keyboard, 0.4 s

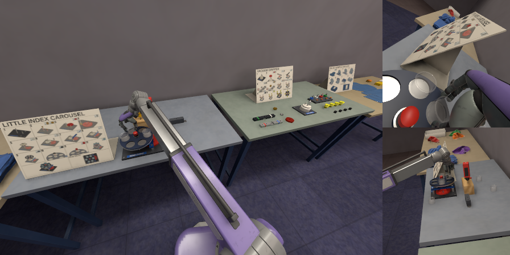R -382 536 586, -1 100 0, -100 -1 -8, 44, tips 16 15 122, 23 73 123, 7 74 123, -8 29 69, -17 30 62. Base. Camera 644, 0 67 74, 100 0 0

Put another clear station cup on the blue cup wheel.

> r15 z17 thumb 0 -6 0 index 0 11 0 middle 0 10 0 ring 0 1 5 little -1 0 4
